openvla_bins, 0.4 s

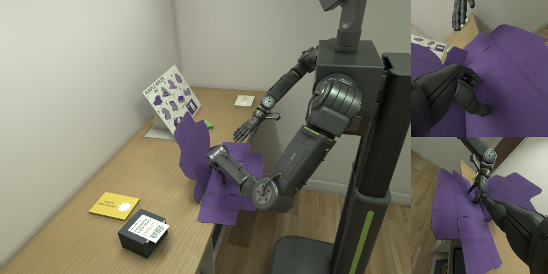R 205 22 1392, -14 93 35, -72 15 -68, 25, tips 47 87 63, 22 121 81, 3 129 86, -15 122 82, -34 103 71. L 79 170 1263, 7 85 53, -8 53 -84, 58, tips 12 -4 105, 18 -74 105, 4 -74 104, -10 -76 102, -23 -77 91. Base. Camera 1629, -7 -85 -53

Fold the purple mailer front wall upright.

157 149 127 131 132 128 81 128 128 128 128 128 128 128 128 128 128 128 128 128 128 128 128 128 128 128 128 128 185 128 128 128 128 128 128 128 128 128 128 128 128 128 128 128 128 128 128
